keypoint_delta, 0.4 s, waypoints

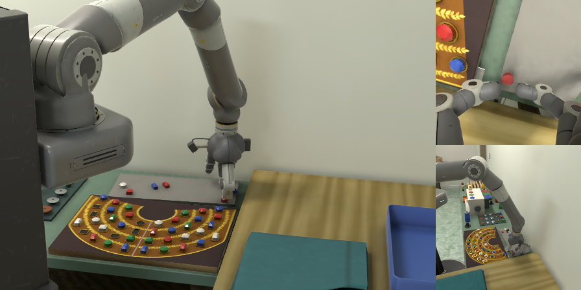R 35 854 1778, 0 100 0, -12 0 99, 20, tips 0 -23 158, 30 125 157, 0 20 160, -30 125 157. Base. Camera 892, 1 37 93, 100 -2 0

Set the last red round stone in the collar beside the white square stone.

R500518501499500504500500495t500500500i500500499m500500500r500500500
